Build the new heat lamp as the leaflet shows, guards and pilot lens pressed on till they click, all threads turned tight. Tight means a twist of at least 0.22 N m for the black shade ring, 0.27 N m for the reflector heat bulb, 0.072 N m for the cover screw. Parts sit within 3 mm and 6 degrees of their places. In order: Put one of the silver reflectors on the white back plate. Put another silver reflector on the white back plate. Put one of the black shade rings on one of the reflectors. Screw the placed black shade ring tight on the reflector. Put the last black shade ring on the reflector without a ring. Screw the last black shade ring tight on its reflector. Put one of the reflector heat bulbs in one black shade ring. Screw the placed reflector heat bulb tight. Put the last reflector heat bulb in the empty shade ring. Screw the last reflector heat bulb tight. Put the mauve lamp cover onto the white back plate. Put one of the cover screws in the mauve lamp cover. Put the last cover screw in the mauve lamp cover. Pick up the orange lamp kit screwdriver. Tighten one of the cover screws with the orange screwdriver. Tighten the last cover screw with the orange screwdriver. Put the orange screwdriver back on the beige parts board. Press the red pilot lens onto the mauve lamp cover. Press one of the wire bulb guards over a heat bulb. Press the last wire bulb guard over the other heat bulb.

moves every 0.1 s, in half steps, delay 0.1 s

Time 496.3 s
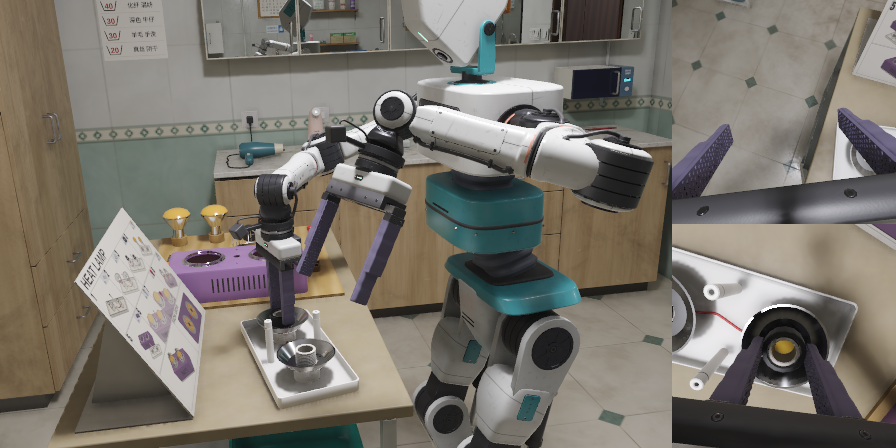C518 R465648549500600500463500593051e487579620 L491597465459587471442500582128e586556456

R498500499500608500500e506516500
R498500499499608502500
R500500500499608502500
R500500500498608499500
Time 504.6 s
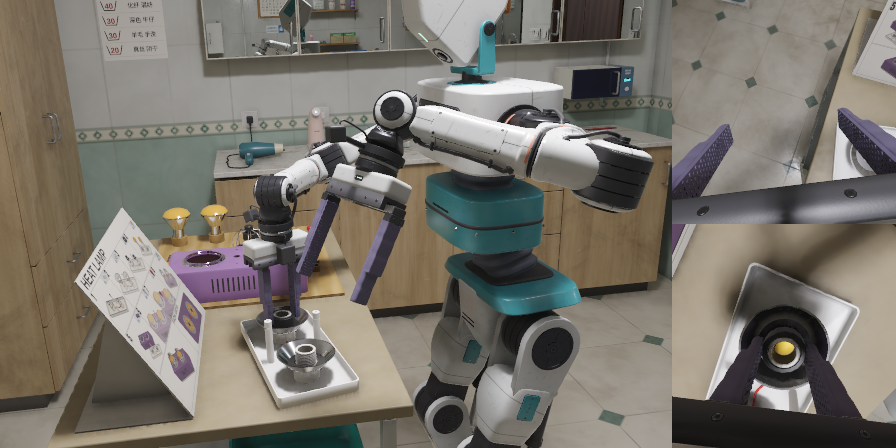C518 R465649549500600500593500537050e489584620 L491597465459587471442500582128e586556456

R500500500500576500500
R500500500500544500500
R500500500500520500500
hold
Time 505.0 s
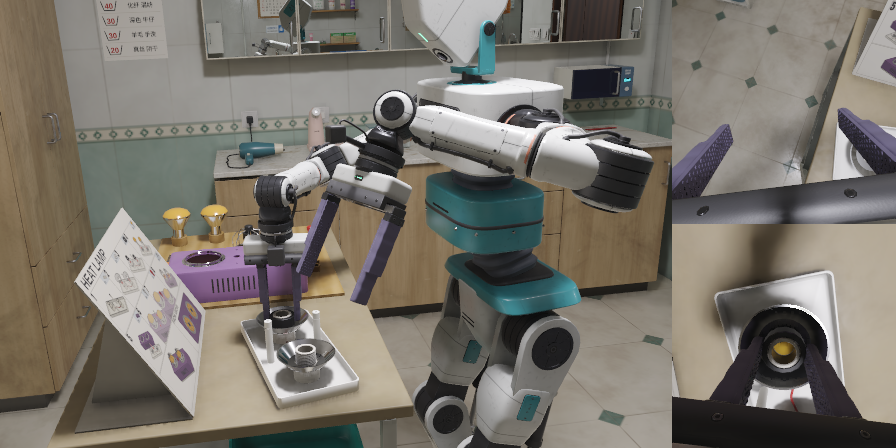C518 R465649549500600500600500499050e490585620 L491597465459587471442500582128e586556456

hold
R500500500500500500512
hold
hold
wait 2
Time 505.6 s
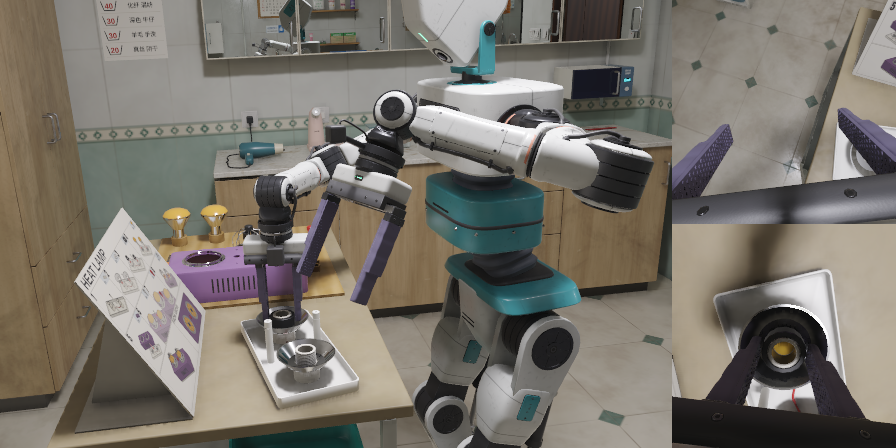C518 R465649549500600500600500498063e490585620 L491597465459587471442500582128e586556456

hold
R500500500500492500500
R500500500500454500500
R500500500499414502500
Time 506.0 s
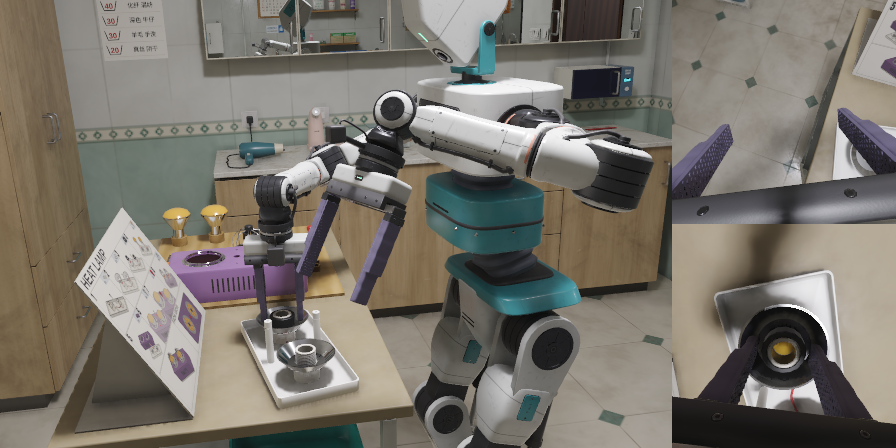C518 R465649549500600500600500506062e490585620 L491597465459587471442500582128e586556456

R500500500500396500500
R500500500500392500500
R501500498500392500500
R500500500500394500500
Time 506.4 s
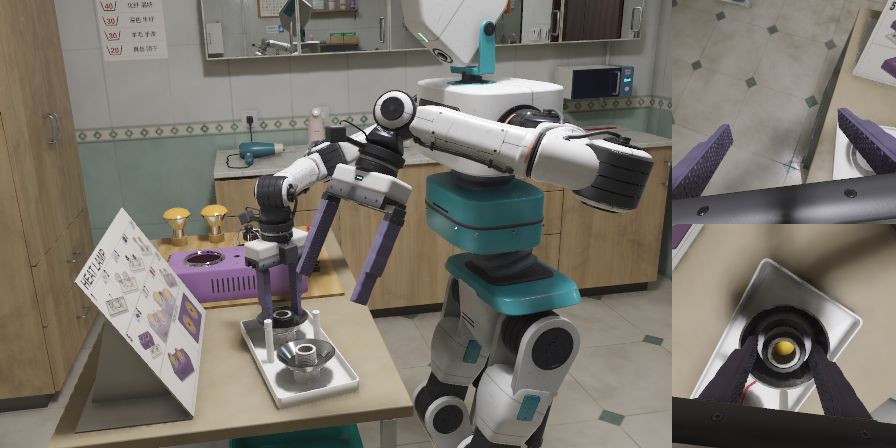C518 R465649549500600500566500575062e489583620 L491597465459587471442500582128e586556456

R500500500500394500500
R500500500500392500500
R500498500500392500500
R500500500500394500500e498496499
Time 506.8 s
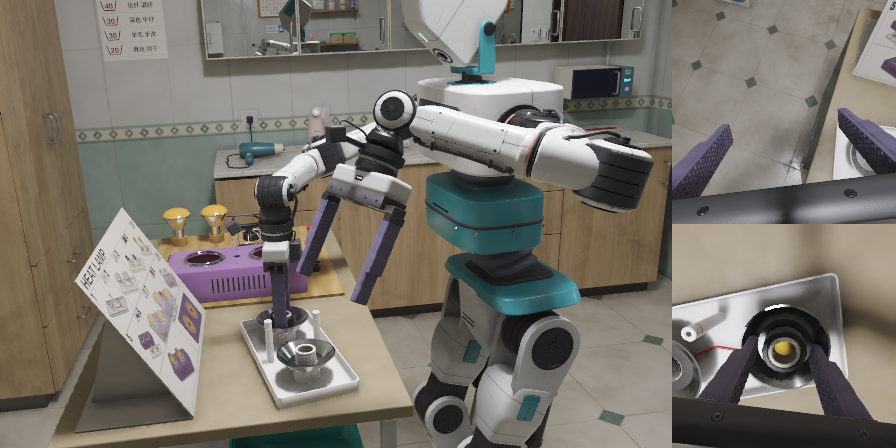C518 R465649549500600500480500598062e487579620 L491597465459587471442500582128e586556456

R500500500500394500500
R500500500500392500500
R500498500500392500500
R500500500500392500500
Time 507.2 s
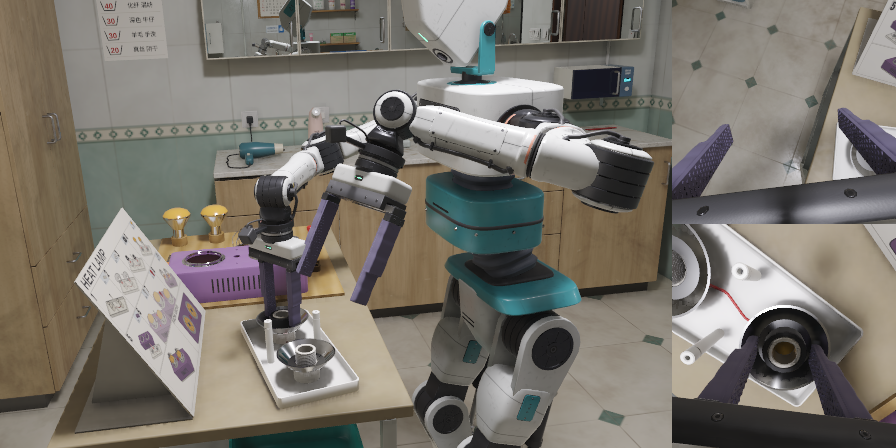C518 R465649549500600500420500560062e487578620 L491597465459587471442500582128e586556456

R500500500500392500500
R500500500500394500500
R500500500500394500500
R500500500500392500500
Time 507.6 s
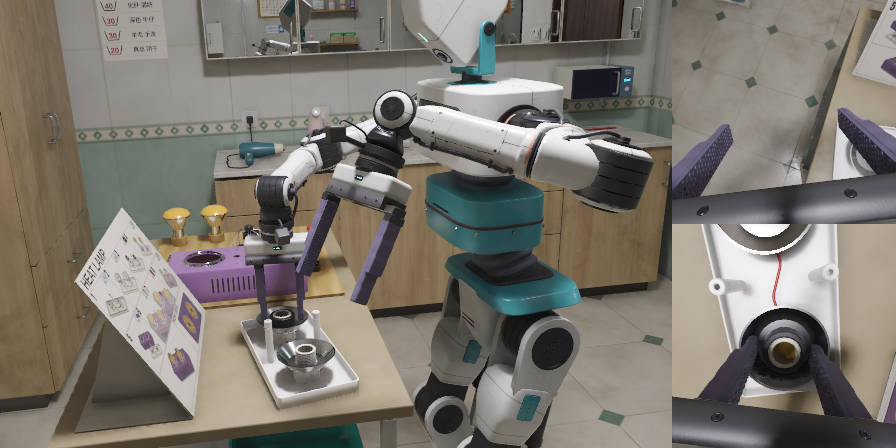C518 R465649549500600500402500482062e486576621 L491597465459587471442500582128e586556456

R500500500500392500500
R500500500500392500500
R500500500502392501500
R500500500502394501500
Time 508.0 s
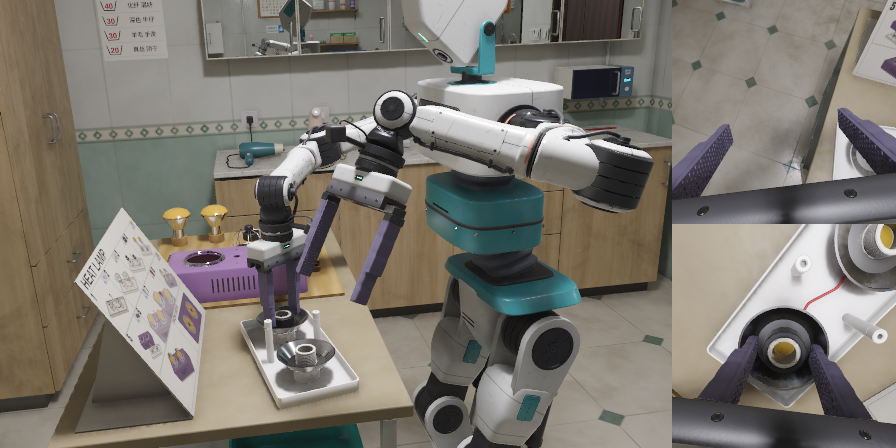C518 R465649549499600500456500410062e486574621 L491597465459587471442500582128e586556456

R501500498500394500500
R500500500500392500500
R499500502500392500500
R500500500500398500500
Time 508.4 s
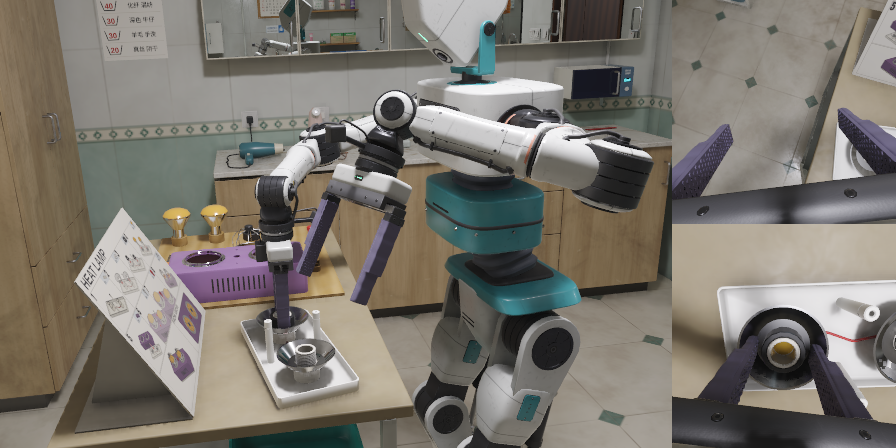C518 R465649549500600499536500407062e486573621 L491597465459587471442500582128e586556456

R500500500502426501500
R500500500502456501500
R500500500500478500500
hold
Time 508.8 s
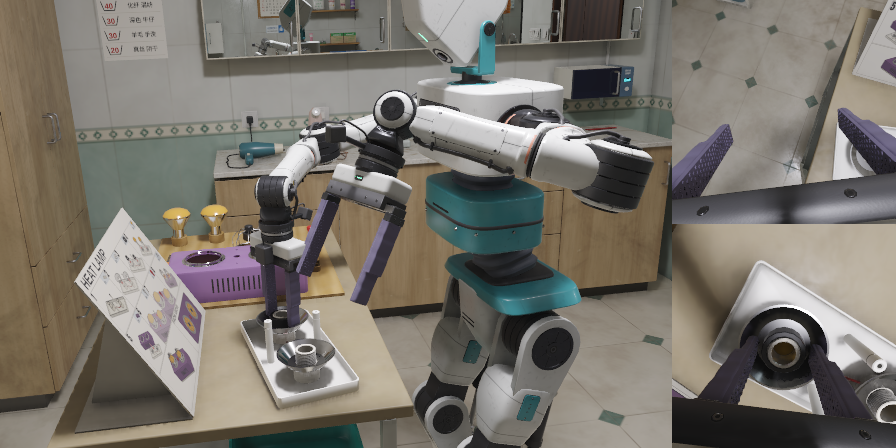C518 R465649549499600500569500427062e486572620 L491597465459587471442500582128e586556456

hold
R500500500500502500460
R500500500500502500460
R500500500500500500460
R500500500500500500460
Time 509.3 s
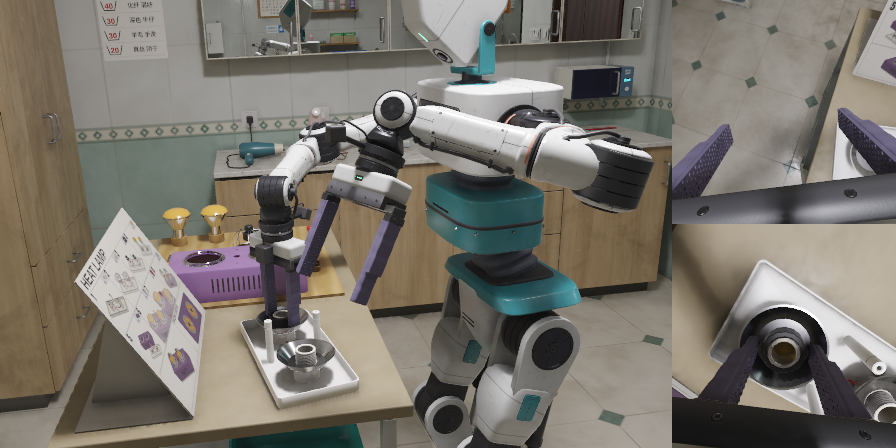C518 R465649549499600500569500428051e486572621 L491597465459587471442500582128e586556456

R500500500500500500490
R500500500500500500490
R500500500500508500490
R500500500500546500500e502510501
R500500500500584500500
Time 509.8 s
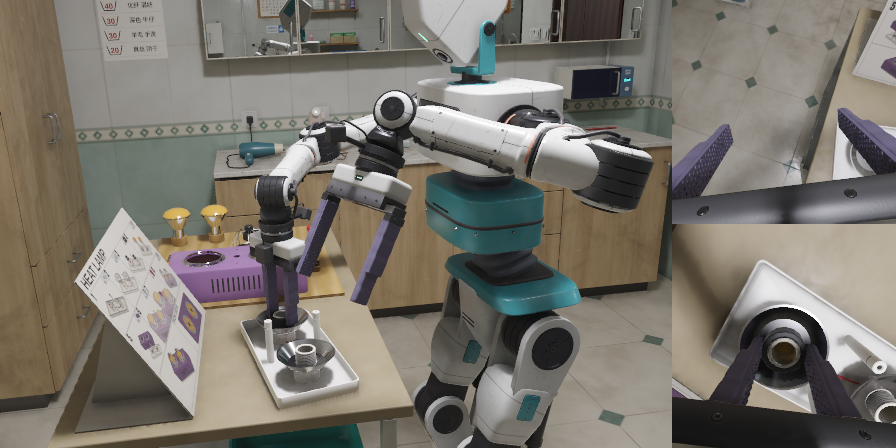C518 R465649549500600500568500426051e486572621 L491597465459587471442500582128e586556456

R500500500500602500500
R500500500500606500500
R500500500500606500500
R500500500498606499500
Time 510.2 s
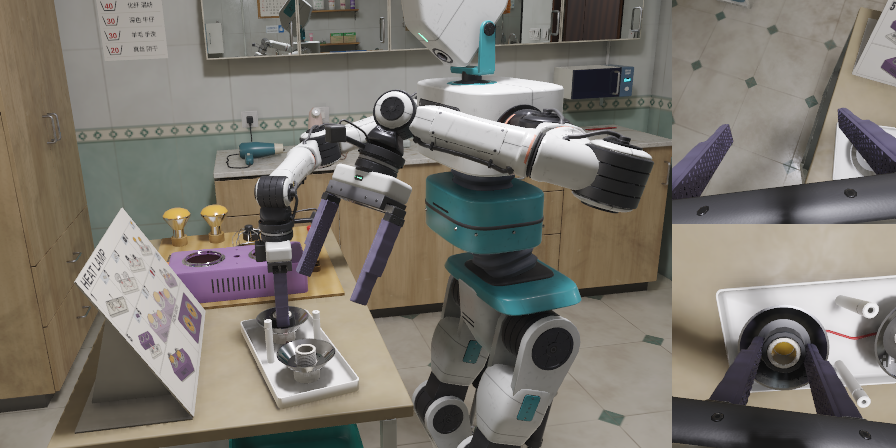C518 R465649549499600500492500400051e486574620 L491597465459587471442500582128e586556456

R500500500498606499500
R500500500498606499500
R500500500498604499500
R500500500500604500500
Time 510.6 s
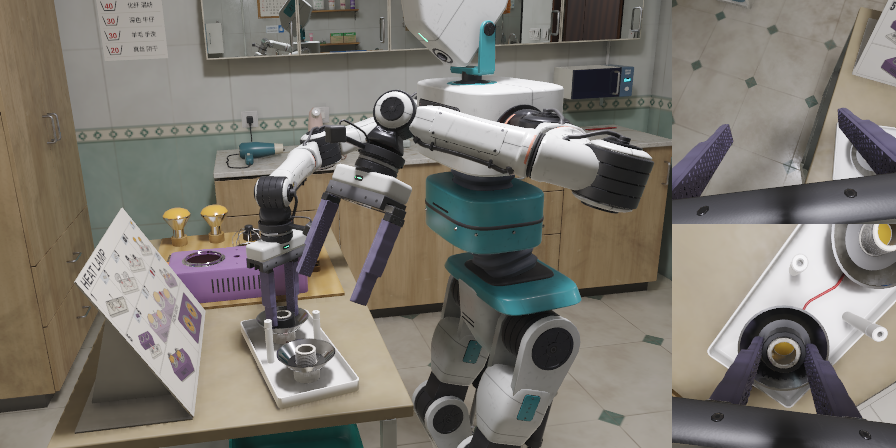C518 R465649549500600500422500437051e486575620 L491597465459587471442500582128e586556456

R500500500500606500500
R500500500499606502500
R500500500499606502500e503516503
R500500500499606502500
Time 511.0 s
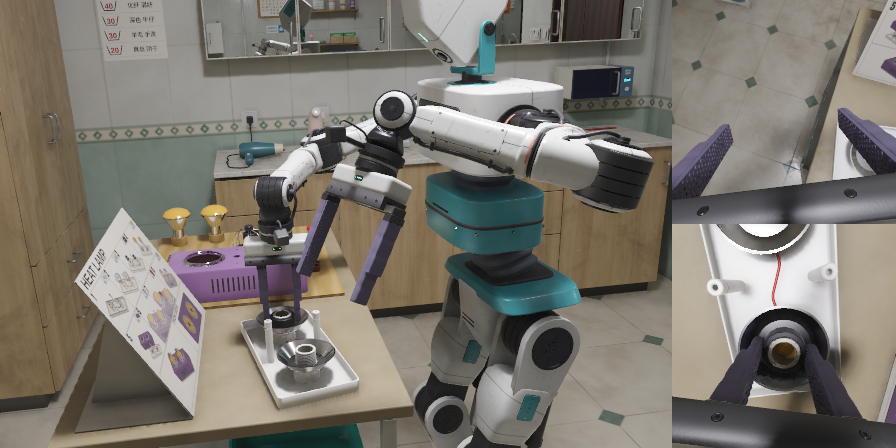C518 R465649549500600500401500513051e487578620 L491597465459587471442500582128e586556456

R500500500499606502500
R500500500499606502500
R500500500500606500500
R500500500500606500500
